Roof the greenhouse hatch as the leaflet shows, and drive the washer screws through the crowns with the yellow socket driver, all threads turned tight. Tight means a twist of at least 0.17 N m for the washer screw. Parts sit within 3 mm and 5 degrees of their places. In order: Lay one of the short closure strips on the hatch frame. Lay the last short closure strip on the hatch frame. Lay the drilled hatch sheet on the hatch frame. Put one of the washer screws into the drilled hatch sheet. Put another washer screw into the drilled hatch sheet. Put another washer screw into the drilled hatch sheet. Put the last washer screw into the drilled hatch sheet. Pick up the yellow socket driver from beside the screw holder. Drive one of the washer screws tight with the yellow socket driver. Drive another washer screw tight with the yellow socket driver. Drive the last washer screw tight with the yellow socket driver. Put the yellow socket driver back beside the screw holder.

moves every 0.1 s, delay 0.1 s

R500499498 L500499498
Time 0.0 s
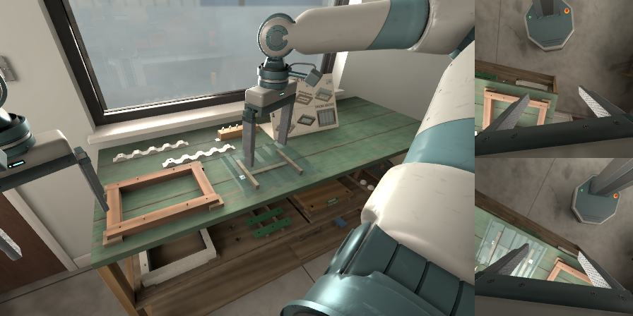C535 R519579370500600500431500428128e600506347 L420585315500600500431500428128e369530248 E454535

R500496498 L500497498
R500490498e498491501 L500490498e501492501
R500480499e498482501 L500480499e501483501
R500471499e498474500 L500471499e501475501
R501469498e498472500 L500469498e501473501
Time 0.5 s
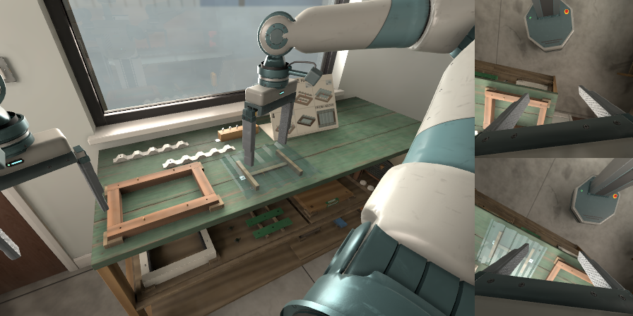C535 R519579370500600499431500428128e600506346 L420584315500600500431500428128e369529248 E454535

R501471498e498473501 L500471498e501474501
R500473498e498474501 L500473499e501475501
R500475499e498476502 L500475499e500477502
R500480499e498478503 L500481499e500480502
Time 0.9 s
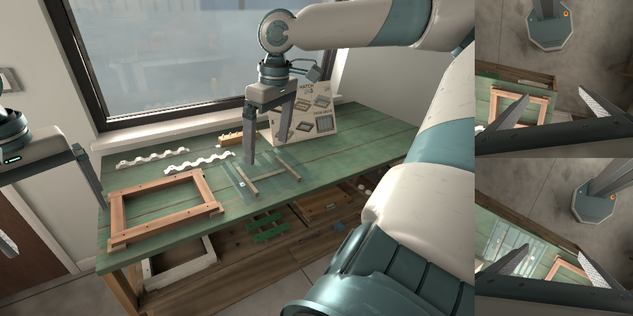C535 R519578370500600500431500428128e600505346 L420583315500600500431500428128e369528248 E454535

Re499485503
hold
R500499498
hold
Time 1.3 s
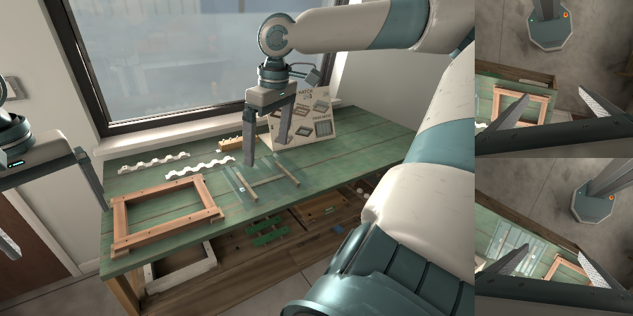C535 R519579370500600499431500428128e600506347 L420585315500600500431500428128e369530248 E454535

hold
hold
B500499500
B500495503
B500487507
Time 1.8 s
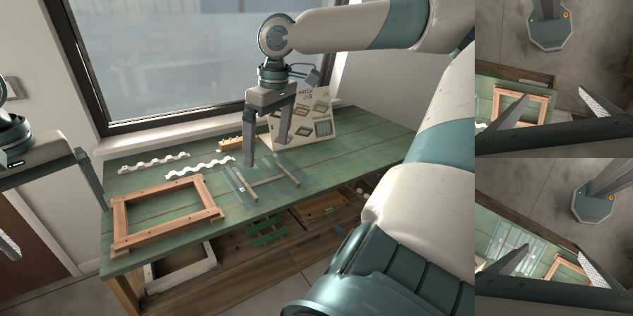C535 R519579370500600500431500428128e600506346 L420585315500600500431500428128e369530248 E454535

B501478512
B501470516
B502462520
B502455523
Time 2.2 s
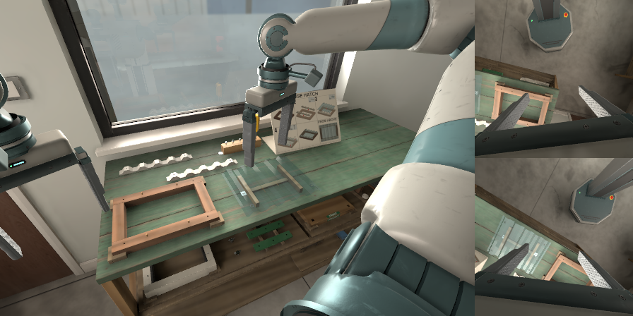C535 R519579370500600500431500428128e600506345 L420585315500600500431500428128e369530248 E454535

B503449526
L501499499 B503444530
B503440532
B503436534
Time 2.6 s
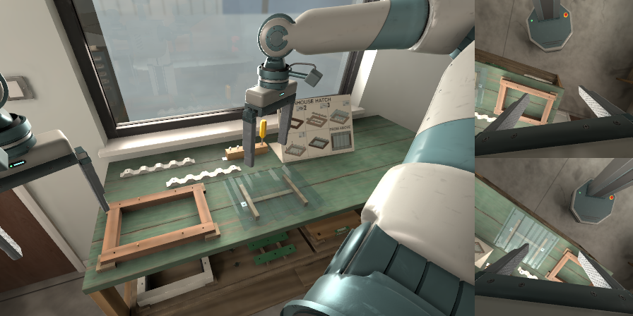C535 R519579370500600500431500428128e600506343 L420585315500600500431500428128e368530248 E454535

B504434535
B504433536
B504433535
B504434535
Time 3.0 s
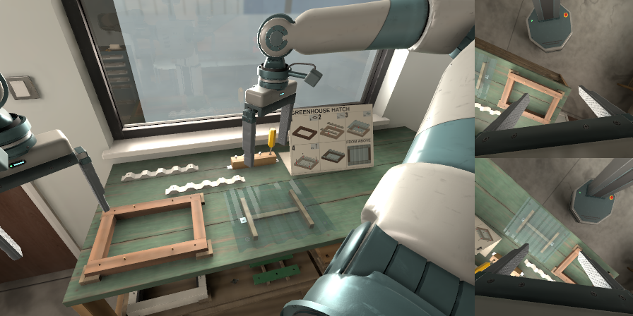C535 R519579370500600499431500428128e599506343 L420585315500600500431500428128e367530247 E454535

B504436534
B503439532
B503444529
B502450527
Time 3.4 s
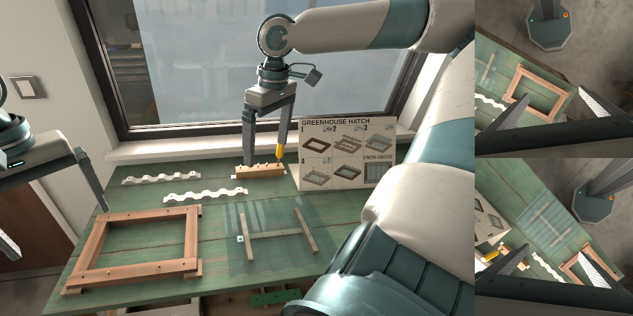C535 R518579370500600499431500428128e599506343 L420585315500600500431500428128e367530247 E454535

B502456524
B502462520
B502470516
B501478512
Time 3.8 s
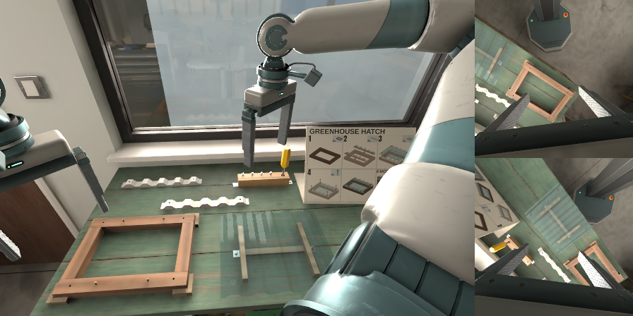C535 R518579369500600499431500428128e600505346 L420585315500600500431500428128e369530247 E454535

B500486507
hold
hold
hold
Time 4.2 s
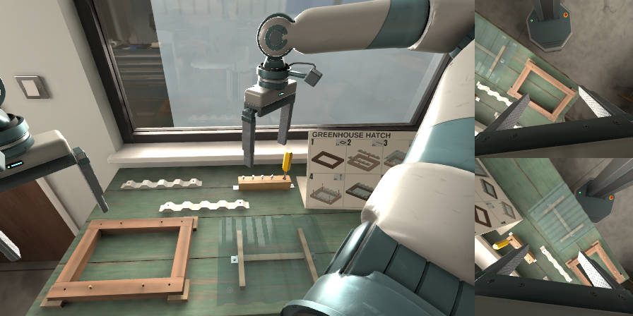C536 R518579369500600499431499428128e600505346 L420585314500600499431500428128e369530247 E454535

hold
hold
hold
hold
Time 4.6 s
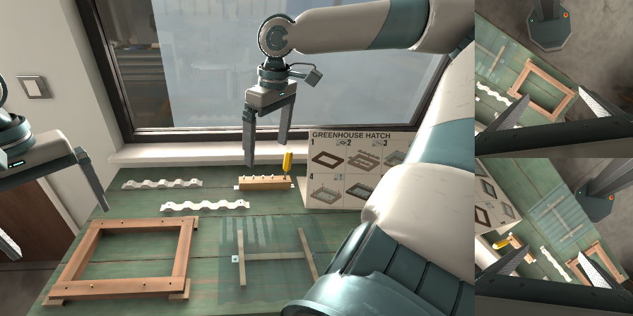C535 R519579370500600500431500428128e601506347 L420585315500600500431500428128e370530248 E454535

hold
hold
hold
hold
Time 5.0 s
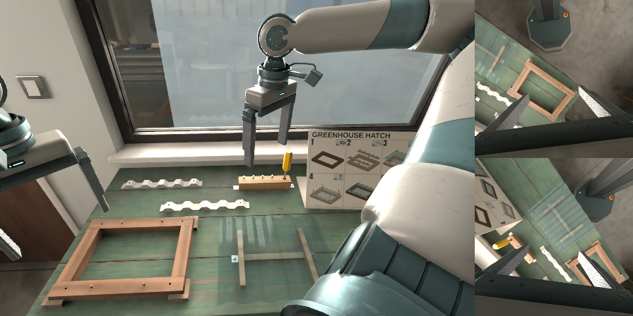C535 R519579370500600500431500428128e600506346 L420585315500600500431500428128e369530248 E454535

hold
E501508
E503524
E504538
E504536
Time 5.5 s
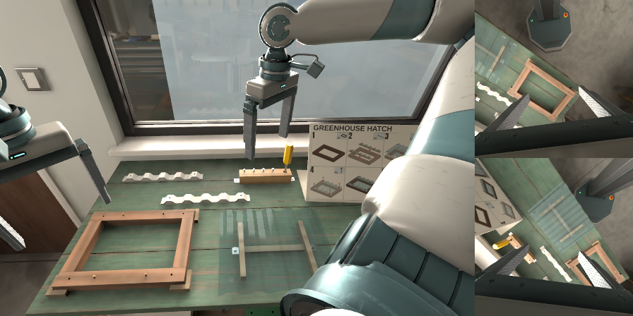C538 R519578370500600499430500428128e601505346 L421584316500600500430500428128e369528249 E454538

hold
hold
hold
hold
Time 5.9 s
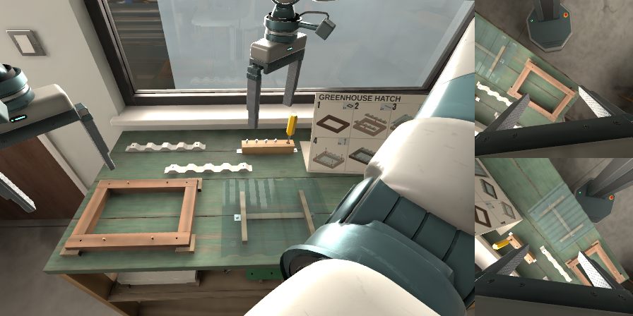C544 R521576371500600499429500429128e602503346 L422582318500600500430500429128e370526252 E455544

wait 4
R501499499
R502499500500500501500
R503500502500501501500
R505501504500501502500
R506501506500502502500
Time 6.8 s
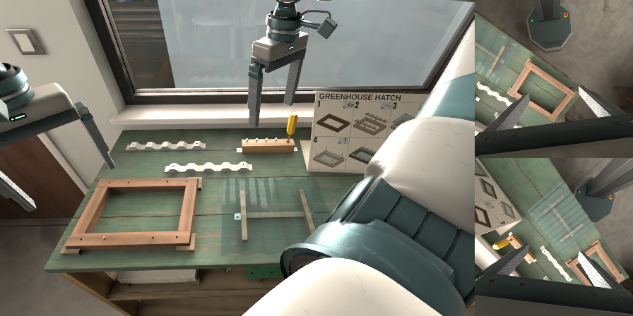C544 R522577372499600499429499430128e603504346 L422582318500600500430500429128e370526252 E455544

R507502507500502503500
R508503508500502503500e510514500
R508505509500501504500e511517500
R508506510500501504500
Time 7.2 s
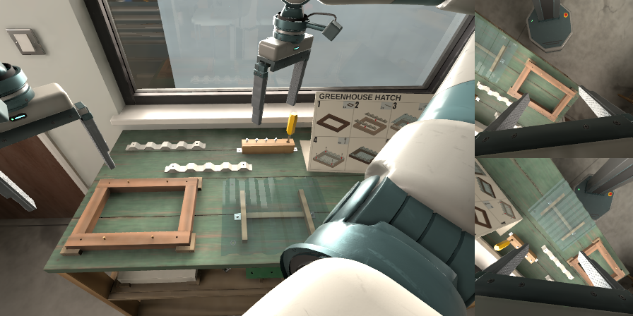C544 R524577374496600499428496431128e607509346 L422582318500600500430500429128e370526252 E455544

R508508510499502505500
R508510511499502505500
R507512512499501505500e511531504
R505513512499500505500e508533506
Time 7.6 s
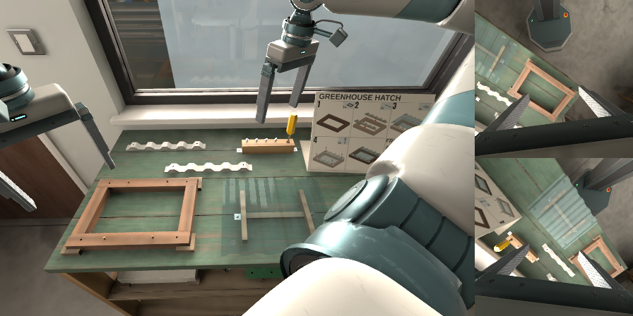C544 R526581379489599498427491432128e611517346 L422582318500600500430500429128e370527252 E455544

R503515512499500505500e507536507
R501516512499499505500e503536509
R498518512499498505500e501539511
R494519512498497505500e498540513
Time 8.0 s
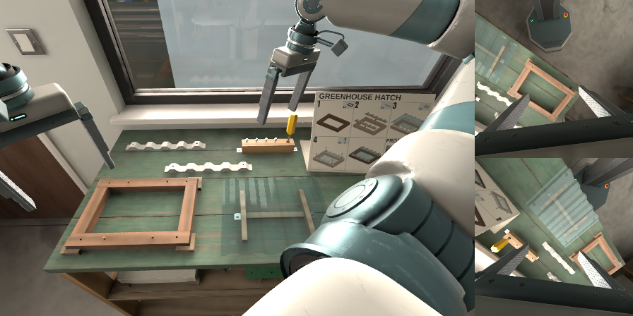C544 R527586384483598496428485432128e614528348 L421582318500600500430500429128e369526252 E455544

R490520511498497505500e493542516
R486521511499496505500e490541517
R481520511499495504500e486541519
R477519510500494504500
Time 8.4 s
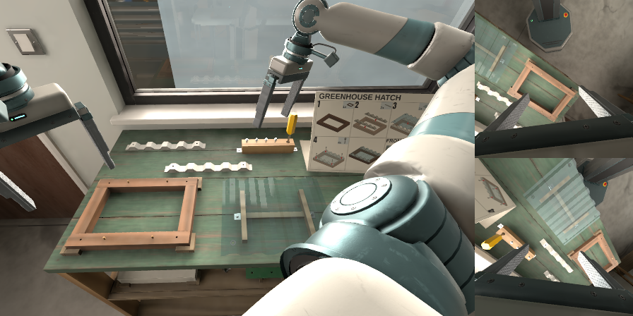C544 R524593387478597493431479430128e613540352 L421582318500600500430500429128e369526252 E455544

R473518509500493503500e478538523
R470516509501491503500e473533523 Le501500501
R467513509501490502500e469530525
R464511508502489501500e466524525
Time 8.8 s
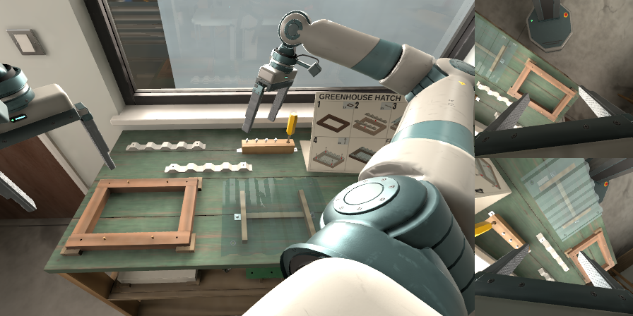C544 R515600392474596490439476424128e607553358 L422582318500600500430500429128e369526251 E455544

R461509508502488500500e462520526
R462507506502487500500e462512524
R462504505503486499500e461507523
R463501504503486499500e459505522
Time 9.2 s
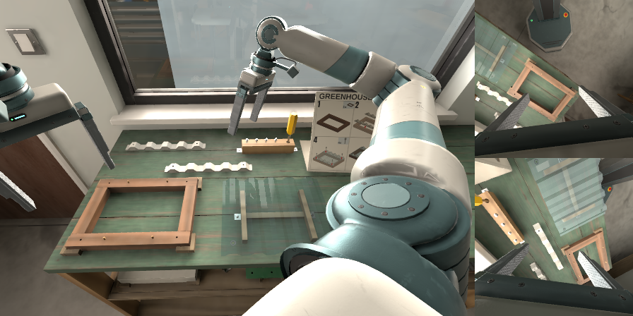C544 R502604395475596488451477416128e595559366 L422582318500600500430500429128e370526251 E455544

R464499503504485498500e459499521
R466497503504485497500e460495519
R468495502504485496500e459491518
R470492503504485496500e460489516
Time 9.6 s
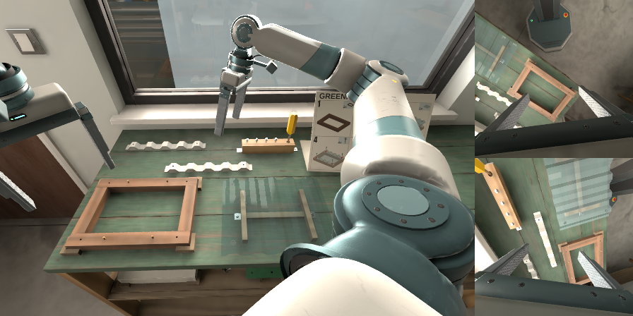C544 R490603396480597488466481408128e582559373 L422581318500600500430500429128e370526251 E455544

R472491503505486496500e462486514
R475489503505486496500e464485512
R477488503505487495500e467484510
R479487503505488495500e468482508 Le501500502
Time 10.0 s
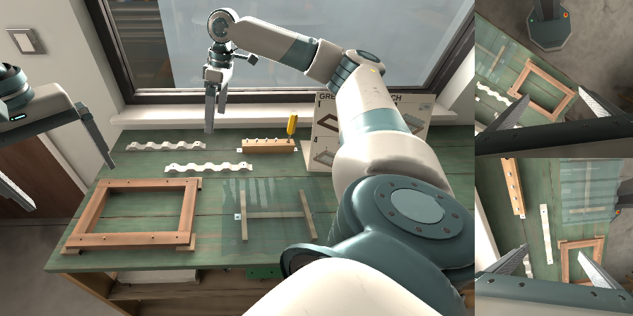C544 R481601398487599490482487402128e570555378 L422582318500600500430500429128e370526251 E455544

R482487503505490495500e471481507 Le501500501
R485487503505491496500e474481505
R487486503505492496500e476484504
R489486503505492496500e478484503
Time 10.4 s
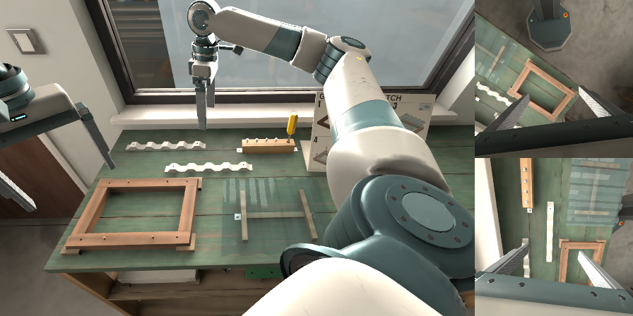C544 R475598399493600493492493401128e560549380 L422582318500600499430500429128e370526251 E455544

R491488503504493496500e481485502
R493489502504495497500e485486501
R495491502503496498500
R496492501502497498500
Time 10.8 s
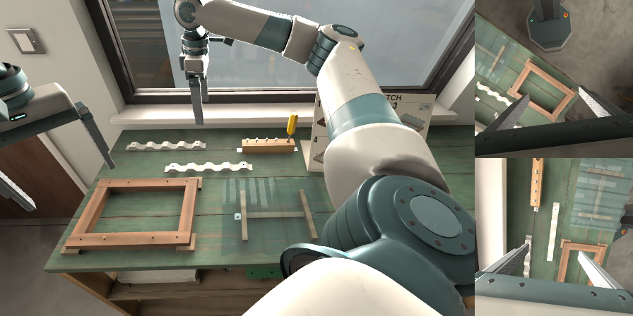C544 R472593401498600498501498400128e554543381 L422581318500600500430500429128e370525251 E455544

hold
R498497499501499499500
hold
hold
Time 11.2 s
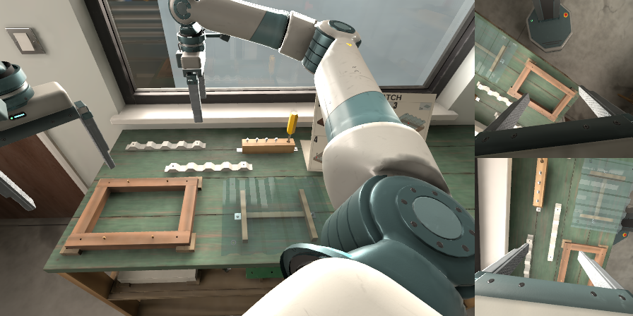C544 R471592401500600500504500400128e552541381 L422581318500600500430500429128e370525251 E455544

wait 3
R500498497
R501497497
hold
hold
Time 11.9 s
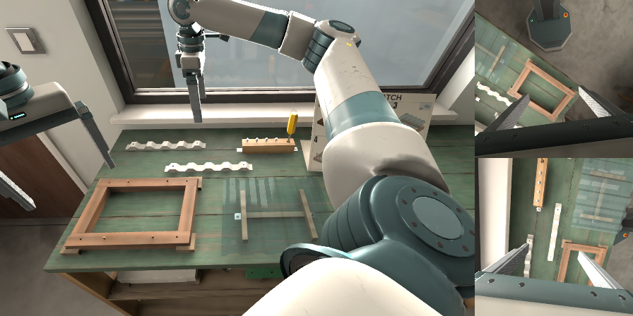C544 R471591401500600500504500400128e552541381 L422581318500600500430500429128e370525251 E455544

hold
R500499498
B501499505
B503497517
B505496527
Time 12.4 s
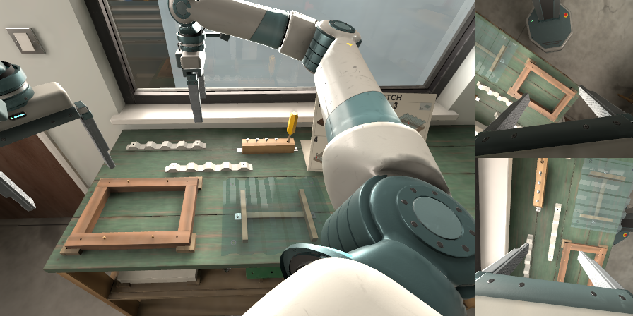C544 R471591401500600500504500400128e552541381 L422581318500600500430500429128e370525251 E455544

B505496526
hold
hold
hold
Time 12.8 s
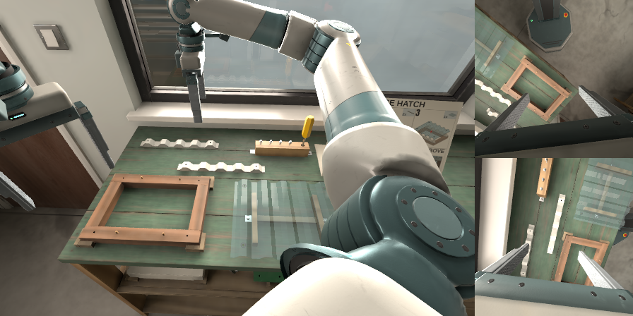C544 R471591401501600500504500400128e553541381 L422581318500600500430500429128e371525251 E455544

hold
hold
hold
R496508505500500500460 L499506500504499498460
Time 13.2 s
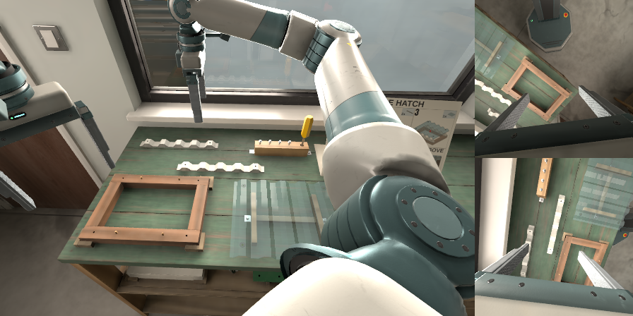C544 R471591401500600500504500400128e552541381 L422581318500600500429500429128e370525251 E455544

R494517511500501500460 L501513501508497497460
R489530520500501500460 L501523502513495494460
R484539526500502500463 L500531503517493493460
R481546532501502500500 L499536503520492491460
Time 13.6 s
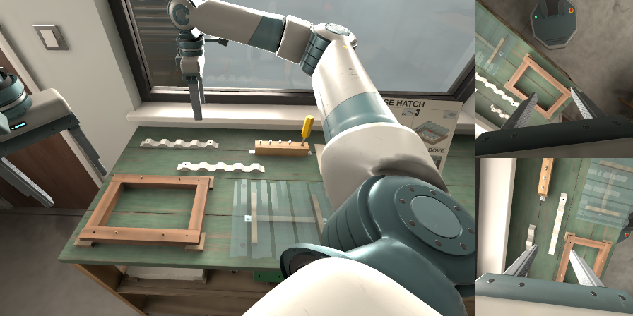C544 R469596404500600499503499400080e550543382 L422585318503600507432507427087e367529248 E455544

R479549535501502500500 L499537503521492491466
R479549538501502500500 L500536501521492490500
R479549538501502500500e461519501 L500536501521492490500
R479549539501502501500 L500536500522492490500
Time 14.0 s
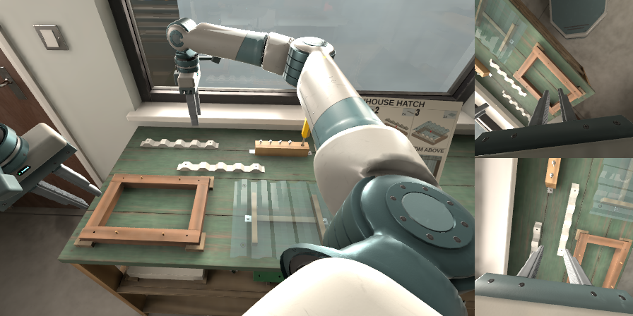C544 R463610414501600499501499400053e540550383 L422596320510596528439528426022e358543237 E455544

R478548539502502501500 L500535499522492491500
R480550536502502501500 L501534498522491491500
R482551531502502500500 L502534497521491491500
R488549521 L503534496521492490500
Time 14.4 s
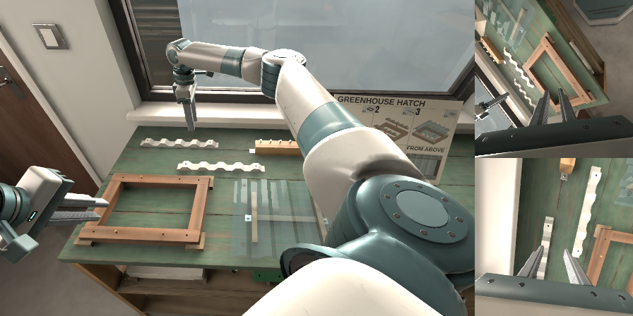C544 R455629430500600499498499400053e526557382 L422609321516582555452555431022e353562223 E455544

R494543512 L503533495522492490500
R498535504 L502533494522492491500e513572447
R500527500501501501500 L503531493521492491500e519570447
R500516499 L503525493517493493500e520557456
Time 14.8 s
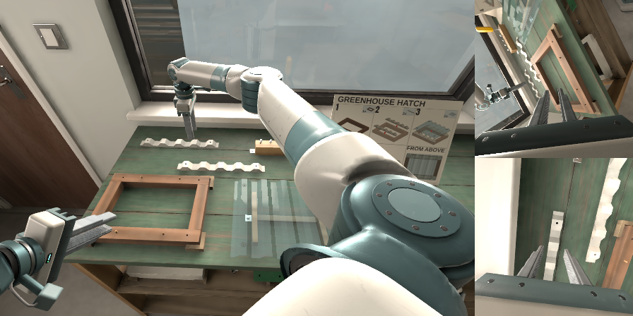C544 R452645436501600499497499400053e515565379 L423621320518564575466575444022e354586206 E455544

L502519494513495495500
R500501499501500500500 L502513496510496496500
L503511497509497497500e521538475
L503511497509497497500e533551471
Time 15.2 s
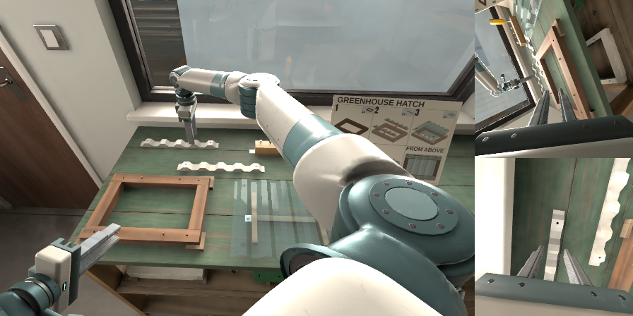C544 R452650436500600500496500400053e514568379 L423630318517549585476586455022e360603193 E455544

L503512496509497496500e547564466
L502512495510496496500e557567463
L502513494510495496500e562563463
L502514495510495496500e563555466
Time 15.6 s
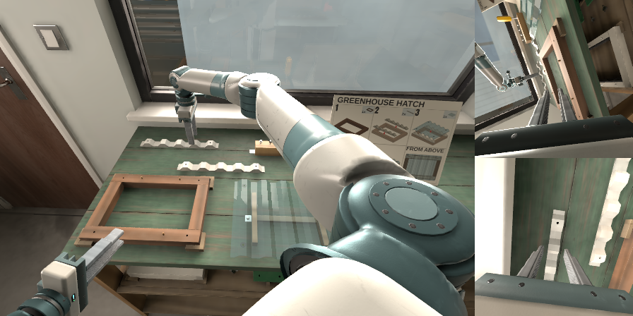C544 R452650436500600500496500400053e514568379 L424634317516539590481591464022e373622183 E455544

L502516494511495496500e567549467
L503519493514494495500e575546465
L504522492516493494500e580542464
L506525491518492493500e579534467
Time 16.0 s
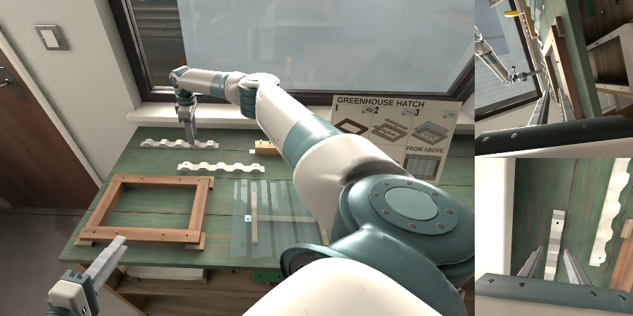C544 R452650436500600500496500400053e514568379 L425639316513527595487596475022e395640171 E455544

L506525490518492492500e572526474
L505522492516493493500
L502517494512494495500
L500509497507496497500
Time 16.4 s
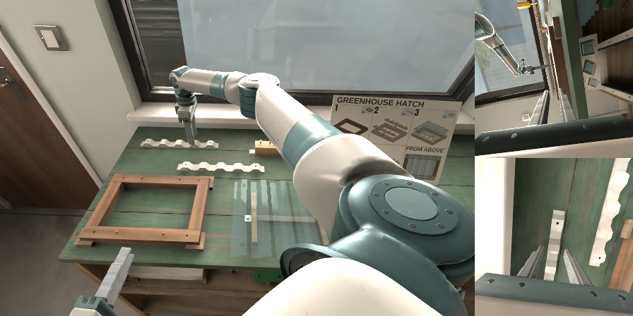C544 R452650436500600500496500400053e514568379 L427648313507506600497600494022e419649161 E455544

L500504498
hold
hold
hold
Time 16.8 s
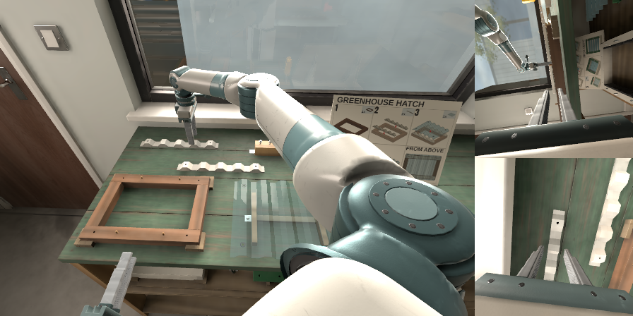C544 R452650436500600500496500400053e514568379 L427650312503500600500600500022e425651160 E455544

hold
R501498499
L501498498
hold
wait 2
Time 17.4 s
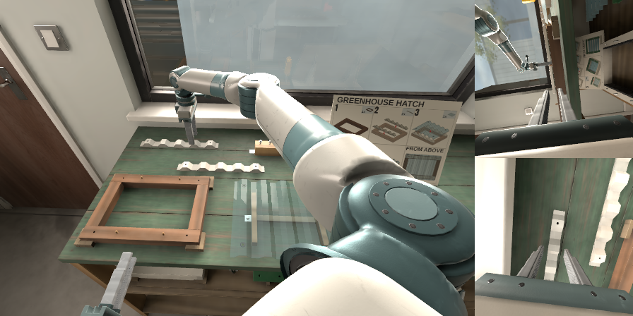C544 R452650436500600500496500400053e514568379 L427650312503500600500600500022e425651160 E455544

R501507499
R502517499
R503524499
R503523499
R501515499
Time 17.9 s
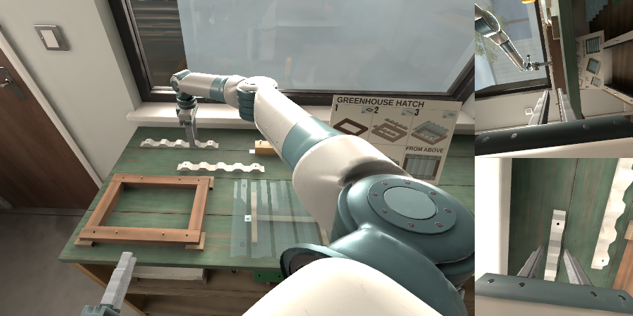C544 R452655436500600500496500400053e513571378 L427650312503500600500600500022e425651160 E455544

L500499499
hold
hold
R501498499500500500460
